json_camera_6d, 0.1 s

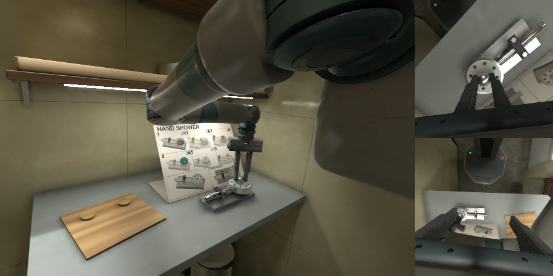R 117 -139 530, -7 97 21, -84 6 -53, 128. L 136 162 809, -7 97 22, -99 -6 -9, 29. Base. Camera 406, 8 -97 -22
{"right": {"position": [0.117, -0.139, 0.530], "rotation": [0.532, 0.215, -0.819, -0.844, 0.060, -0.533], "gripper": 0.128}, "left": {"position": [0.136, 0.162, 0.809], "rotation": [0.077, 0.225, -0.971, -0.994, -0.056, -0.092], "gripper": 0.029}, "base": [0.000, 0.000, 0.000]}

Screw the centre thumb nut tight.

{"right": {"position": [0.117, -0.139, 0.531], "rotation": [0.532, 0.215, -0.819, -0.844, 0.060, -0.533], "gripper": 0.128}, "left": {"position": [0.136, 0.163, 0.809], "rotation": [-0.480, 0.160, -0.862, -0.874, -0.177, 0.454], "gripper": 0.000}, "base": [0.000, 0.000, 0.000]}
